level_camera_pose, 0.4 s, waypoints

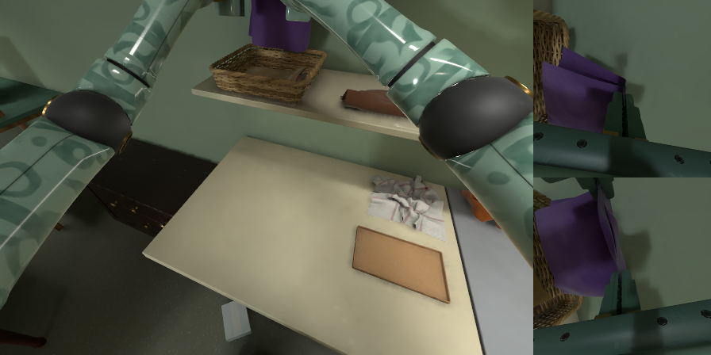R 71 38 616, 7 13 99, 5 -99 13, 3. L -35 38 658, 42 13 90, 5 -99 12, 3. Base. Head 6 46. Camera 1405, 0 72 70, 100 0 0
R518510404507513599505401513003 L491509414542513590505401512003 B500500500 E500500

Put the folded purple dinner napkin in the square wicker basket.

R518511405508512599505401512000 L492510416542512590504401511000
